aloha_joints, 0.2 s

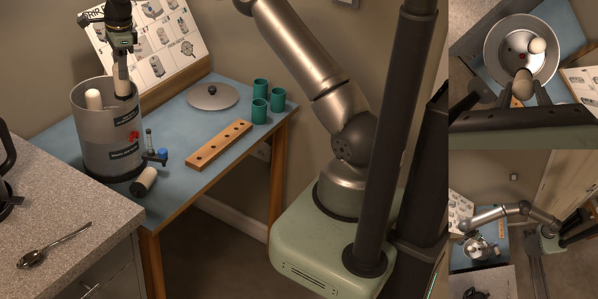R joints 14 49 31 59 -20 74 -47, 707 31 1080, 5 8 -100, 86 -51 0, 41. Torso joints 575. Base. Camera -284 891 1809, 48 -63 -61, -80 -60 -1
[0.241, 0.858, 0.546, 1.036, -0.346, 1.284, -0.819, 0.37, 0.575, 0.000, 0.000, 0.000]

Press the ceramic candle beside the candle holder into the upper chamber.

[0.262, 0.893, 0.564, 1.100, -0.381, 1.198, -0.798, 0.01, 0.574, 0.000, 0.000, 0.000]
